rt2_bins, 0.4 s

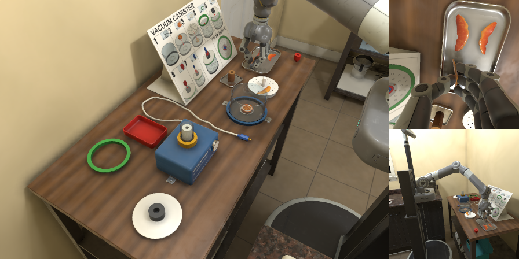R 605 -330 30, 4 0 -100, -99 -9 -4, 0, tips 0 -8 174, 30 11 179, 0 14 177, -30 11 178. Base. Camera 246 751 776, 35 -59 -73, -86 -51 0

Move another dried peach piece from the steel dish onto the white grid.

0 119 135 159 129 122 142 255 128 128 128 128 128 128 128 128 128 128 128 128 128 128 128
